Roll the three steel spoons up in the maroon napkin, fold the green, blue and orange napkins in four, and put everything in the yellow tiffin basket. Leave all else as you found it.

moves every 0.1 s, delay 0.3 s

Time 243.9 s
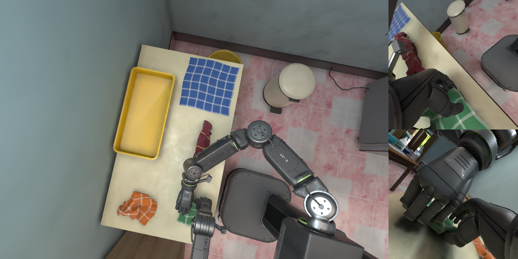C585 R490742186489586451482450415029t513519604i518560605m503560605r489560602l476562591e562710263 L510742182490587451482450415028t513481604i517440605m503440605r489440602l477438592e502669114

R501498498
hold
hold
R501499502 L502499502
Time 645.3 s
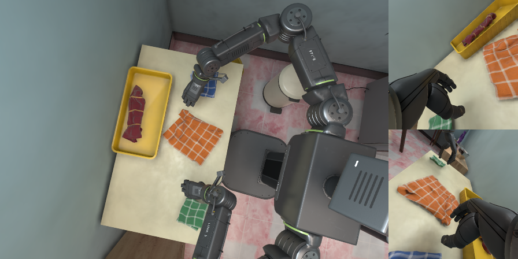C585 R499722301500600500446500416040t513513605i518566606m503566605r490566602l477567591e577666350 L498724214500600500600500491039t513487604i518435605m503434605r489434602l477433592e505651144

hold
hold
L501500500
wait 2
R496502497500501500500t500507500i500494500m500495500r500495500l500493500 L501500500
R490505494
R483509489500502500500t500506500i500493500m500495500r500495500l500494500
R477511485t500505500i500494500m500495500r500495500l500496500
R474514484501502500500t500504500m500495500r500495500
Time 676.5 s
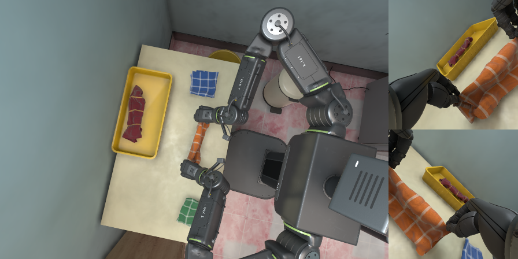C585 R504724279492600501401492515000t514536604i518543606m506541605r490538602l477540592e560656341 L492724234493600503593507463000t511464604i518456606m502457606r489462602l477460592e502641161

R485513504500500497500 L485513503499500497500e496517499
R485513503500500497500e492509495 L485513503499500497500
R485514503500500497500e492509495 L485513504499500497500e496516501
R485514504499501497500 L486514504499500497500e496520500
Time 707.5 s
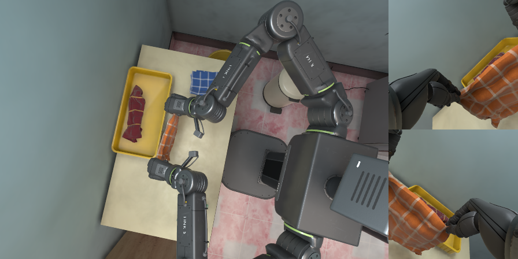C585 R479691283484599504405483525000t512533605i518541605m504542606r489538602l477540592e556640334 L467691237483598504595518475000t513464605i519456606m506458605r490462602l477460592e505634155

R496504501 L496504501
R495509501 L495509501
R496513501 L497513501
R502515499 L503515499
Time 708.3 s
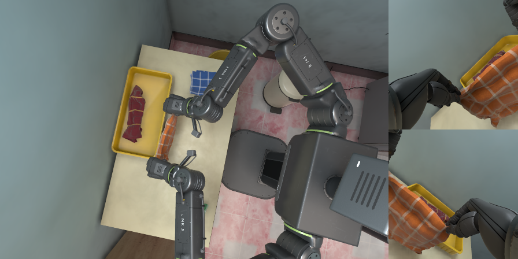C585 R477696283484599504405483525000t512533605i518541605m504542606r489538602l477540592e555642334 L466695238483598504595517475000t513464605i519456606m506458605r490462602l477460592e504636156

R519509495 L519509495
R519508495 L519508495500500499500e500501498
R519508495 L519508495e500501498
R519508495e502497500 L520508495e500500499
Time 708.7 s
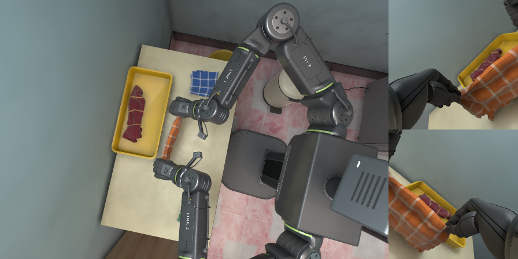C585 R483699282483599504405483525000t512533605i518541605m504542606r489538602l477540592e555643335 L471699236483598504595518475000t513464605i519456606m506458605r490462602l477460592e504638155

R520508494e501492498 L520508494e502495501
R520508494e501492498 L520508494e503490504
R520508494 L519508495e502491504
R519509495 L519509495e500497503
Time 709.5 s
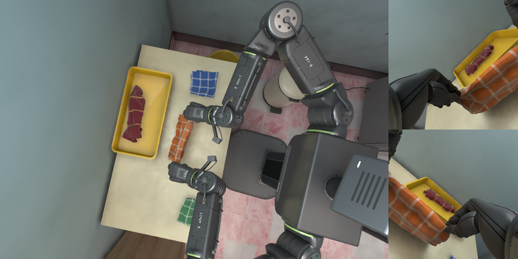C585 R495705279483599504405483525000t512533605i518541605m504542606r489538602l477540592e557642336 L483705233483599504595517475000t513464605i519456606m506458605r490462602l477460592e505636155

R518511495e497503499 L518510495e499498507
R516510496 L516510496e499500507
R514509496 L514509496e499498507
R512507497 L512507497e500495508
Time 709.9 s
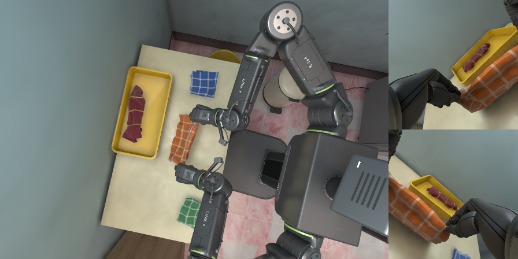C585 R499708277483598504405483525000t512533605i518541605m504542606r489538602l477540592e557641335 L488708232483599504595517475000t513464605i519456606m506458605r490462602l477460592e505635157

R509505497e497497497 L509505497e501493508
L506503498
R503501499
hold
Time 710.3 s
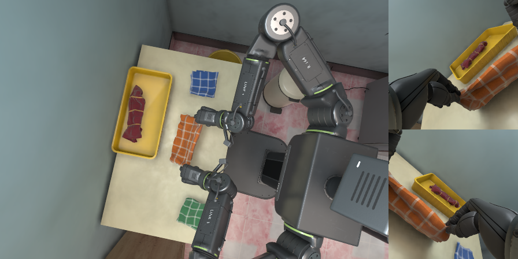C585 R504712276483599504405483525000t512533605i518541605m504542606r489538602l477540592e556642335 L492711231483599504595517475000t513464605i519456606m506458605r490462602l477460592e504634159

hold
R503503499 L503503499
R504506499 L504506499
R507511498500500499500 L506512498500500499500
R507515498500500498500 L507515498500500498500
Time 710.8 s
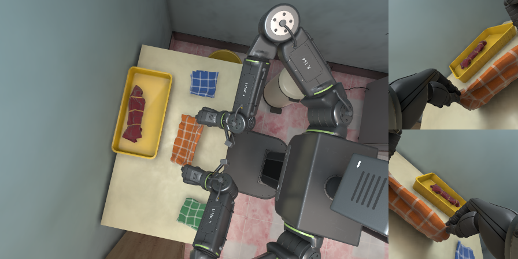C585 R505712276483599504405483525000t512533605i518541605m504542606r489538602l477540592e555641334 L493712230484599504595517475000t513464605i519456606m506458605r490462602l477460592e505633161

R508517498 L508518498499500498500
R507519498500500498500 L508519498499500498500
R505519499499500497500e494510498 L504519499499500497500e495511506
R501519499499500497500e494509497 L500519500499500497500e495510505
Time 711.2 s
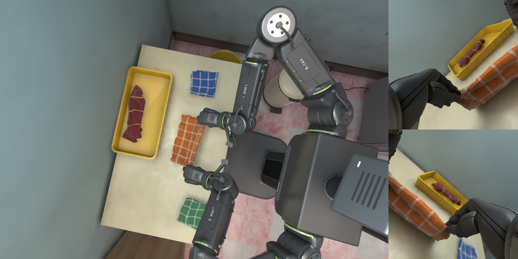C585 R507716275485599504405484525000t512533605i518541605m504542606r489538602l477540592e554643334 L495716230485599504596516475000t513464605i519456606m506458605r490462602l477460592e504635162

R495517501499500496500 L494517501499500496500e497508503
R490515502499500496500 L490515502499500496500
R486511504499500496500 L485511504
R484508504499500497500 L483508504500500497500
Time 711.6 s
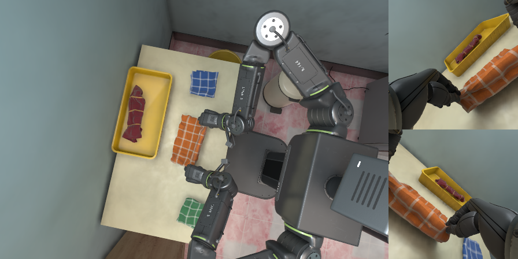C585 R508722275488599503404487525000t512533605i518541605m504542606r489538602l477540592e552647333 L496722230488599503596512475000t513464605i519456606m506458605r490462602l477460592e502639164

R482507505499500497500 L482507505499500497500
R482507505499500497500 L482506504499500497500
R482507505499500497500 L481507505499500497500
R482508505499500497500e495501495 L482508505500500497500e496514495
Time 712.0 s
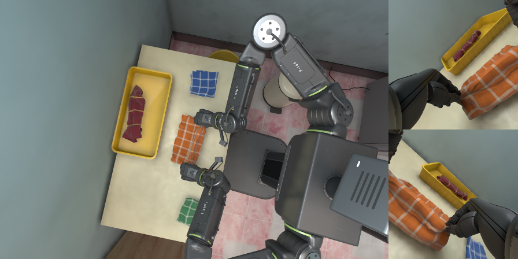C585 R504726276492600502404492525000t512533605i518541605m504542606r489538602l477540592e551648333 L491726231492600502596508475000t513464605i519456606m506458605r490462602l477460592e501641164

R483509504499500497500 L483509505500500497500e496518495
R483511504499500497500 L483511504500500497500e496521494
R484512503499500497500e495511497 L484512503499500497500e496521496
R485513504499500497500e497517499 L485513503499500497500e496519499
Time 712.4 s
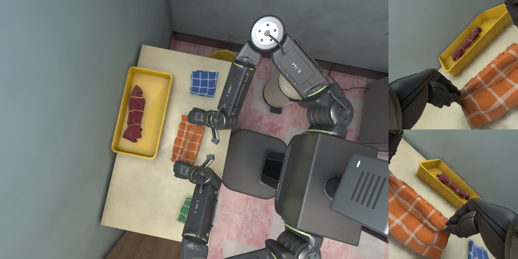C585 R498729278496600501403496525000t512533605i518541605m504542606r489538602l477540592e550649332 L485729233496600501597504475000t513464605i519456606m506458605r490462602l477460592e501643164

R487514504499500497500e496518499 L486514503499500496500
R488514504499500497500 L487515503499500496500
R490514503499500497500 L489514503
R492513502499500497500 L491513502500500497500
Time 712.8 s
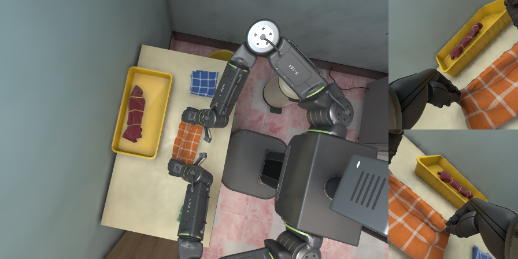C585 R492733279500600500403500525000t512533605i518541605m504542606r489538602l477540592e548652331 L480733234500600500597500475000t513464605i519456606m506458605r490462602l477460592e499650162

R494510501 L494510501500500498500
R496507501500500498500 L496508501500500498500
R498504501500500499500
hold
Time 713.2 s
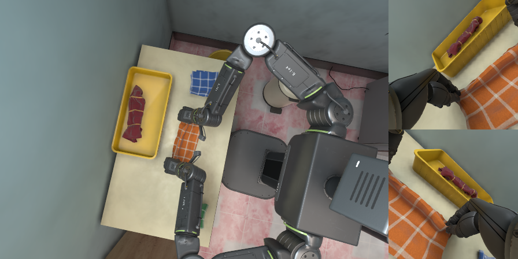C585 R489738280504600499403504525000t512533605i518541605m504542606r489538602l477540592e547656330 L476738235504600499597496475000t513463605i519456606m506458605r490462602l477460592e499653164

L500500500
hold
hold
hold
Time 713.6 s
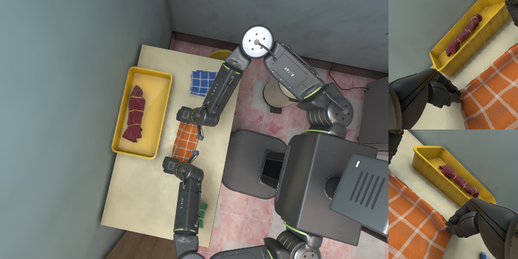C585 R488740281505600499403505525000t512533605i518541605m504542606r489538602l477540592e546657330 L475740235505600499597495474000t513463605i519456606m506458605r490462602l477460592e498655164

R503496499 L503496499
R505493498500500501500 L506492498500500501500
R509488497500500502500 L510487497500500502500
R511484497501500502500 L512484497
R513482497501500502500 L514483496500500502500
R514481496501500502500 L514482496501500502500e503487495
R514482496501500502500 L515482496501500502500e503487495
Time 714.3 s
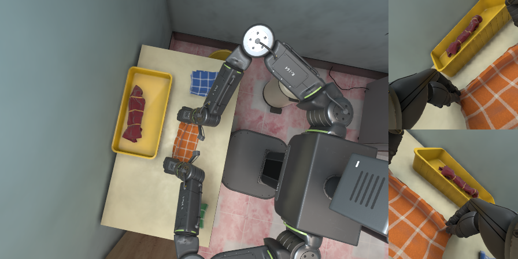C585 R489738280504600499403505525000t512533605i518541605m504542606r489538602l477540592e547656330 L476738235504600499597496474000t513463605i519456606m506458605r490462602l477460592e499654164

R515482496501500503500 L516482496501500502500
R516483496 L517483496501500503500
R517484495501500503500 L518484495
R518486495500500503500e506492504 L518485495501500503500
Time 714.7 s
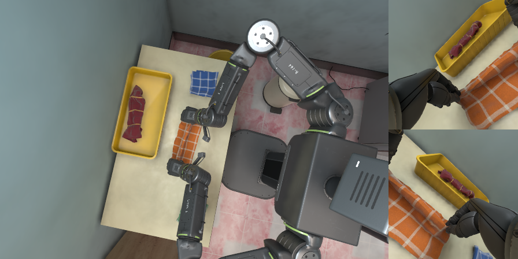C585 R493732279502600500403502525000t512533605i518541605m504542606r489538602l477540592e549653332 L480732234502600499597498474000t513463605i519456606m506458605r490462602l477460592e500650162

R518487495501500503500 L519487495500500503500
R520489495501500503500 L520488495500500503500
R520490494501500503500 L521490494500500503500
R521491494501500503500 L521491494501500503500
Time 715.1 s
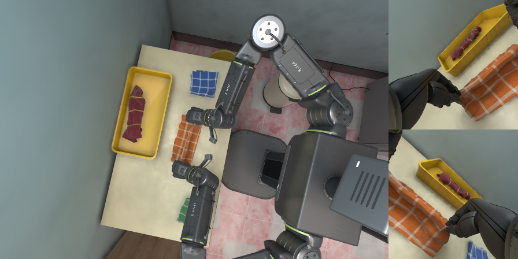C585 R498727278498600501403498525000t512533605i518541605m504542606r489538602l477540592e552651334 L486727232499600501597501474000t513463605i519456606m506458605r490462602l477460592e500647159

R521492494501500503500 L522492494501500504500e501495501
R522495494501500503500 L522495494e501491506
R522498494501500503500e499499499 L523498494501500503500e501486512
R522502494e496496496 L521503494e501485516
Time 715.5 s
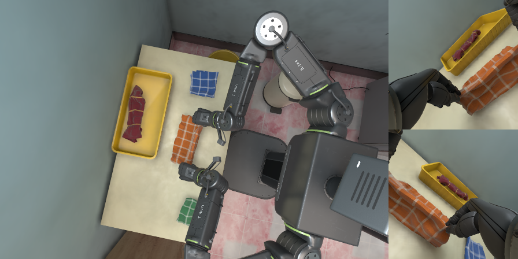C585 R504724276495600501403495525000t512533605i518541605m504542606r489538602l477540592e553649335 L492724231495600501597505474000t513463605i519456606m506458605r490462602l477460592e501646159

R518506495e493494492 L518507495500500502500e500487519
R508509498e493496493 L507510498500500500500e500494514
R498511501500500499500e495499495 L496510501499500499500
R488509503499500498500 L487509504499500498500
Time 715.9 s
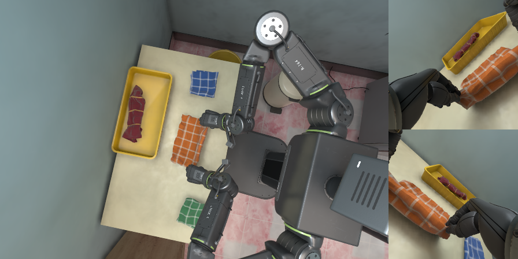C585 R511723275491600502404491525000t512533605i518541605m504542606r489538602l477540592e553649335 L499723229492600502596509474000t513463605i519456606m506458605r490462602l477460592e501642161

R483507505499500497500 L482507505499500497500
R480504506 L480505506e498507494
R479503506499500498500e501505502 L479503506500500497500
R479503506499500498500 L479503506500500498500
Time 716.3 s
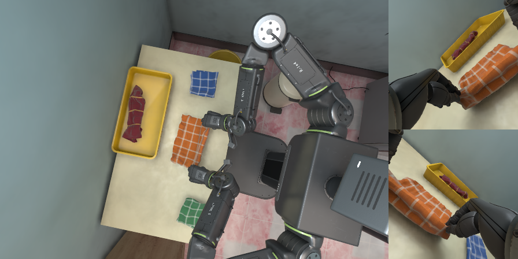C585 R511726274492600502404492525000t512533605i518541605m504542606r489538602l477540592e551648333 L499726229492600502596508474000t513463605i519456606m506458605r490462602l477460592e501641165

R480504506499500497500 L479504506499500498500
R481506506 L480506506499500498500
R481507506500500497500 L480507506499500497500e497512498
R481509505 L481509505500500497500e497516497
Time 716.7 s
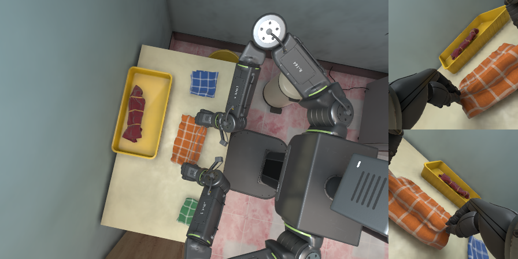C585 R505728276495600501403495525000t512533605i518541605m504542606r489538602l477540592e552649333 L492728231495600501597505474000t513463605i519456606m506458605r490462602l477460592e501642164

R482510505499500497500 L481510504500500497500e497516498
R483512504499500497500 L482512504500500497500e497515500
R484513504499500497500 L482512504499500497500e497515501
R485515504499500497500 L484514504499500497500e497516502
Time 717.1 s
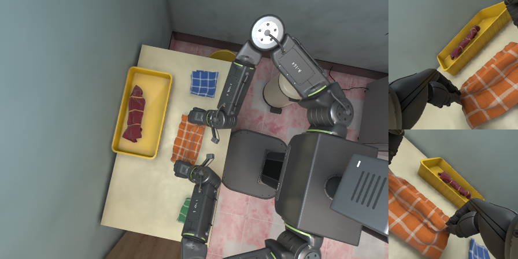C585 R498730278498600501403498525000t512533605i518541605m504542606r489538602l477540592e550650333 L486730233499600500597501474000t513463605i519456606m506458605r490462602l477460592e500645163

R486515504499500497500 L485515504499500497500
R489515503499500497500 L488515503500500497500
R491513502499500497500 L490513502500500497500
R493511502 L493511502
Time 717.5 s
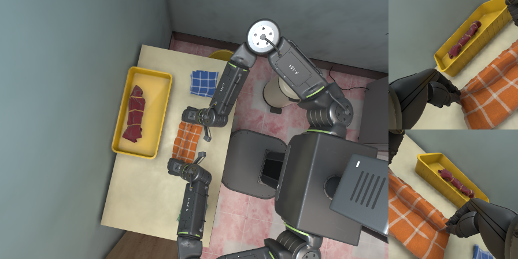C585 R493734280502600500403502525000t512533605i518541605m504542606r489538602l477540592e548652331 L480734234502600499597497474000t513463605i519456606m506458605r490462602l477460592e499650164

R495508501500500498500 L495508501499500499500
L498505501
L500502500500500500500
hold
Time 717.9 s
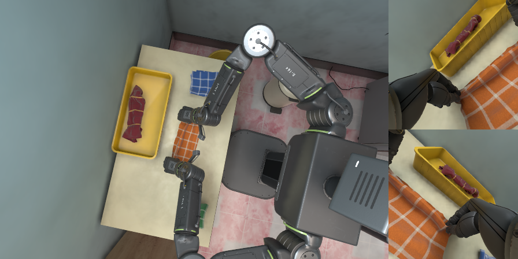C585 R489739281506600498403506525000t512533605i518541605m504542606r489538602l477540592e546655330 L476739235506600498596494474000t513463605i519456606m506458605r490462602l477460592e498654165

hold
hold
R503497499500500501500 L503497499
R506493499 L506493498500500501500
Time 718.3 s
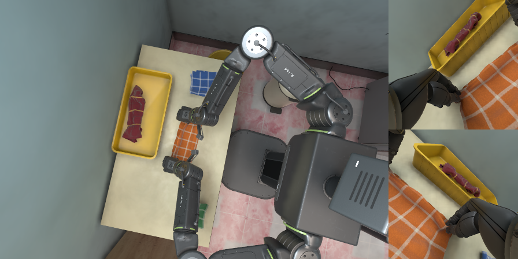C585 R488740281507600499403507525000t512533605i518541605m504542606r489538602l477540592e546656329 L475740236507600498596493474000t513463605i519456606m506458605r490462602l477460592e498655166

R509488498500501502500e503492502 L510489497500500502500
R512485497500501503500 L513485497501500502500
R514484496501500503500 L515484496501500502500
R515483496501500503500 L515483496501500503500
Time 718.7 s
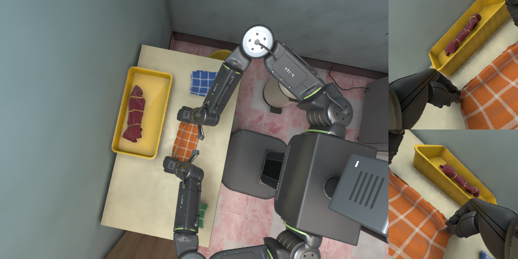C585 R489739281506600499403506525000t512533605i518541605m504542606r489538602l477540592e546655329 L476739235506600498596494474000t513463605i519456606m506458605r490462602l477460592e498654165

R515483496501500503500 L515483496
R515483496501500503500 L516483496500500503500
R516484496 L517484496501500503500e503489498
R516484496501500503500 L517484496501500503500e503489498
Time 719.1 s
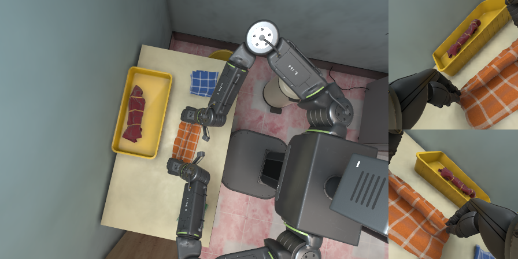C585 R493734280503600499403503526000t512533605i518541605m504542606r489538602l477540592e548652331 L480734234503600499597497474000t513463605i519456606m506458605r490462602l477460592e499652163

R517485495501500503500 L518485495501500503500
R518485495501500503500 L518486495501500503500
R518486495501500503500 L519487495501500503500
R519488495501500503500e505493504 L519488495501500503500
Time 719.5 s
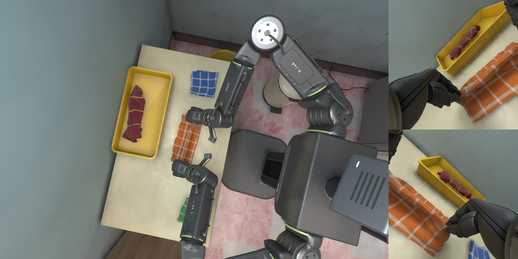C585 R497730279500600500403500526000t512533605i518541605m504542606r489538602l477540592e551650333 L485730233500600500597500474000t513463605i519456606m506458605r490462602l477460592e500648161

R520489495501500503500e504494503 L520489495500500503500
R520491495501500503500e502495500 L520490495500500504500
R521494494501500503500 L521493494500500504500e501491506
R521497494501500503500 L522496494501500503500e502487510
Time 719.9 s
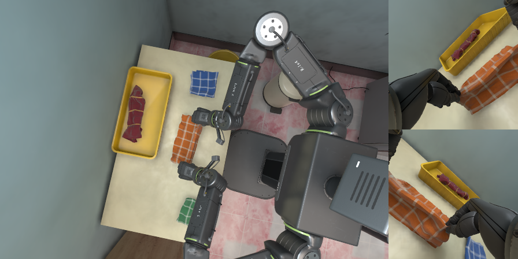C585 R503725277496600501403496526000t512533605i518541605m504542606r489538602l477540592e553648334 L491725232496600501597504474000t513463605i519456606m506458605r490462602l477460592e501646160

R520502494501500503500 L521501494501500502500e502485516
R517506495 L518506495501500502500e501487518
R507510498500500500500 L507510498500500500500e500493515
R496512501499500498500 L496512501499500499500
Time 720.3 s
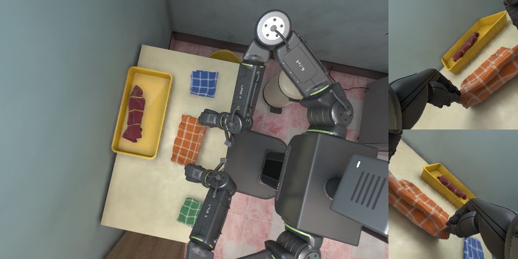C585 R510723275492600502404492525000t512533605i518541605m504542606r489538602l477540592e553647334 L498723230492600502596508474000t513463605i519456606m506458605r490462602l477460592e501643161

R487511503 L487511503499500497500
R483510504499500497500 L482510504499500497500e498510496
R482508505499500497500 L481509504499500497500e498511495
R482508505499500497500 L481508505499500497500e498509497
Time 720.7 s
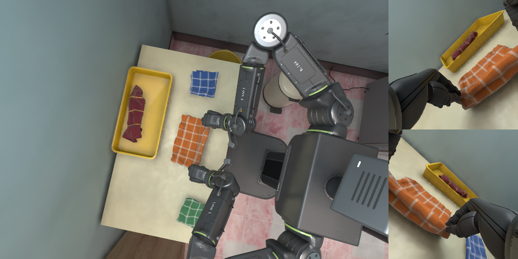C585 R511726275492600502404492526000t512533605i518541605m504542606r489538602l477540592e552649334 L499726229492600502596508474000t513463605i519456606m506458605r490462602l477460592e501640166

R482508505499500497500 L481509505499500497500
R482509505 L482509505500500497500
R482510505499500498500 L482511505500500497500
R483512504499500498500 L482511504500500498500e497513499
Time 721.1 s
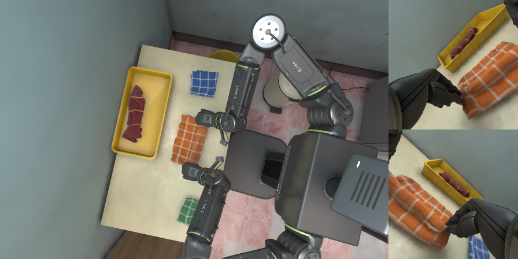C585 R505729277496600501403496526000t512533605i518541605m504542606r489538602l477540592e552650334 L493729231496600500597504474000t513463605i519456606m506458605r490462602l477460592e500643165

R483512504499500497500 L483512504499500498500e496518496
R484513504 L483512504499500498500e496519496
R484513504500500497500e494511496 L484513504500500497500e497520497
R485513504500500497500e496516499 L484513504500500497500e498517500
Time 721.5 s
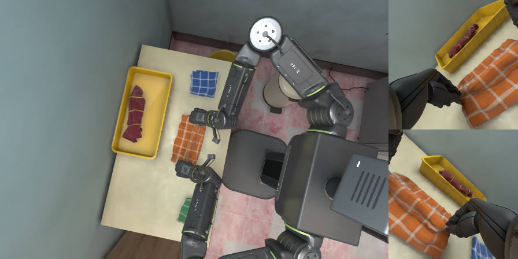C585 R499733278499600500403499526000t512533605i518541605m504542606r489538602l477540592e550652333 L487733233499600500597501474000t513463605i519456606m506458605r490462602l477460592e500646165

R485513504499500497500 L484514504500500497500e498514503
R485514505499500497500 L485514504499500497500
R486513504499500498500 L486512504
R488511503499500498500 L488511503499500498500e498514503
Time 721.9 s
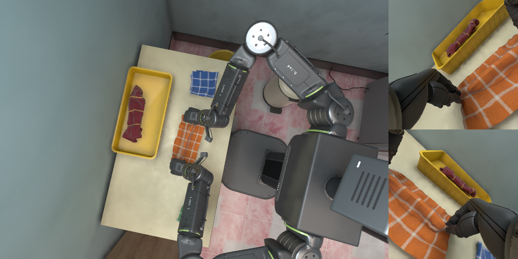C585 R494738279502600500403502525000t512533605i518541605m504542606r489538602l477540592e548655332 L482737234503600499597497474000t513463605i519456606m506458605r490462602l477460592e499652164

R491508502499500498500 L491509502500500498500e499515499
R494506502 L493507501e499514498
R497504501 L496504500500500499500e500510498
hold
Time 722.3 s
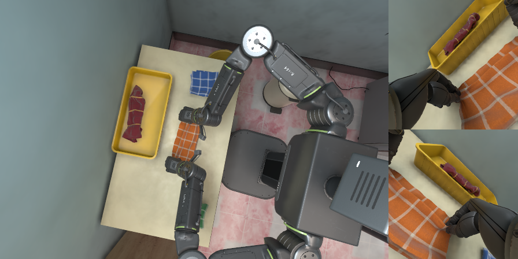C585 R490742281506600498403506525000t512533605i518541605m504542606r489538602l477540592e547658331 L477742235505600498596494474000t513463605i519456606m506458605r490462602l477460592e498655166

hold
hold
hold
hold
